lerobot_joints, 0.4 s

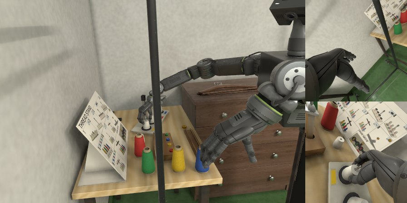R joints 80 43 -104 55 124 -36 -41, 657 -294 58, 1 5 -100, 81 58 4, 29, tips 12 17 105, 20 59 106, 5 59 106, -8 36 48, -18 35 44. L joints 52 118 -40 126 101 -56 20, 370 422 317, 0 0 -100, -100 0 0, 81, tips 13 10 103, 18 -89 104, 3 -89 105, -11 -90 102, -24 -88 86. Torso joints 680. Base. Camera 476 829 605, 11 -93 -35, -99 -10 -6
{"right_j1.pos": 80.2, "right_j2.pos": 43.1, "right_j3.pos": -103.6, "right_j4.pos": 55.4, "right_j5.pos": 124.0, "right_j6.pos": -36.2, "right_j7.pos": -41.0, "right_grip.pos": 36, "right_thumb_x.pos": 12.4, "right_thumb_y.pos": 17.0, "right_thumb_z.pos": 104.6, "right_index_x.pos": 20.4, "right_index_y.pos": 59.0, "right_index_z.pos": 105.9, "right_middle_x.pos": 5.0, "right_middle_y.pos": 59.0, "right_middle_z.pos": 105.6, "right_ring_x.pos": -8.1, "right_ring_y.pos": 35.6, "right_ring_z.pos": 48.3, "right_little_x.pos": -18.2, "right_little_y.pos": 34.8, "right_little_z.pos": 44.1, "left_j1.pos": 51.8, "left_j2.pos": 117.9, "left_j3.pos": -40.2, "left_j4.pos": 126.4, "left_j5.pos": 100.7, "left_j6.pos": -56.3, "left_j7.pos": 19.8, "left_grip.pos": 100, "left_thumb_x.pos": 12.6, "left_thumb_y.pos": 10.3, "left_thumb_z.pos": 103.3, "left_index_x.pos": 17.7, "left_index_y.pos": -89.0, "left_index_z.pos": 104.3, "left_middle_x.pos": 3.3, "left_middle_y.pos": -89.5, "left_middle_z.pos": 105.3, "left_ring_x.pos": -10.6, "left_ring_y.pos": -90.1, "left_ring_z.pos": 102.1, "left_little_x.pos": -23.7, "left_little_y.pos": -87.9, "left_little_z.pos": 85.8, "t1.pos": 679.7, "forward.pos": 0.0, "left.pos": 0.0, "turn_left.pos": 0.0}

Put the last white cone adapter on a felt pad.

{"right_j1.pos": 83.4, "right_j2.pos": 44.7, "right_j3.pos": -105.7, "right_j4.pos": 60.4, "right_j5.pos": 121.3, "right_j6.pos": -35.5, "right_j7.pos": -35.7, "right_grip.pos": 51, "right_thumb_x.pos": 12.4, "right_thumb_y.pos": 11.9, "right_thumb_z.pos": 104.6, "right_index_x.pos": 20.4, "right_index_y.pos": 66.8, "right_index_z.pos": 105.1, "right_middle_x.pos": 5.0, "right_middle_y.pos": 66.0, "right_middle_z.pos": 105.6, "right_ring_x.pos": -8.0, "right_ring_y.pos": 33.0, "right_ring_z.pos": 52.3, "right_little_x.pos": -18.2, "right_little_y.pos": 34.2, "right_little_z.pos": 47.6, "left_j1.pos": 51.9, "left_j2.pos": 118.0, "left_j3.pos": -40.2, "left_j4.pos": 126.4, "left_j5.pos": 100.7, "left_j6.pos": -56.2, "left_j7.pos": 19.8, "left_grip.pos": 100, "left_thumb_x.pos": 12.6, "left_thumb_y.pos": 10.3, "left_thumb_z.pos": 103.3, "left_index_x.pos": 17.8, "left_index_y.pos": -89.0, "left_index_z.pos": 104.3, "left_middle_x.pos": 3.3, "left_middle_y.pos": -89.5, "left_middle_z.pos": 105.3, "left_ring_x.pos": -10.6, "left_ring_y.pos": -90.1, "left_ring_z.pos": 102.1, "left_little_x.pos": -23.7, "left_little_y.pos": -87.8, "left_little_z.pos": 85.8, "t1.pos": 679.8, "forward.pos": 0.0, "left.pos": -0.1, "turn_left.pos": 0.0}
